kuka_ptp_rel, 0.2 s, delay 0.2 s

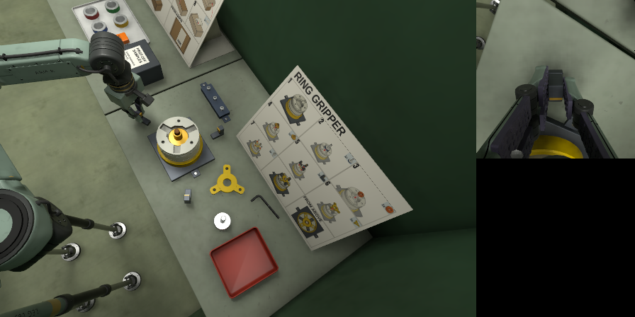R joints -109 100 77 123 -105 -95 -142, 498 279 46, 0 0 -100, 81 59 0, 15. Torso joints 613. Base. Camera 537 -190 760, 24 27 -93, 90 -42 11

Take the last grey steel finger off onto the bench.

PTP_REL {A1 0.10, A2 -0.16, A3 0.25, A4 -0.02, A5 0.24, A6 0.08, A7 -0.03}
GRIP(0.0)
